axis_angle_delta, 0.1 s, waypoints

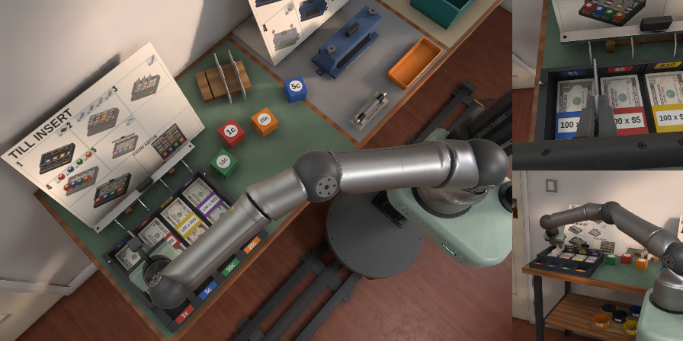R 682 -428 75, 1 -64 -77, -100 -1 0, 2. Base. Camera 590 -143 1038, -24 -23 -94, -70 71 1

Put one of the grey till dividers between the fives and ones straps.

position: 0.0 0.2 -1.5; rotation: -0.99 -0.05 0.12 2.4; gripper: 0.0
base: -0.1 0.0 0.0
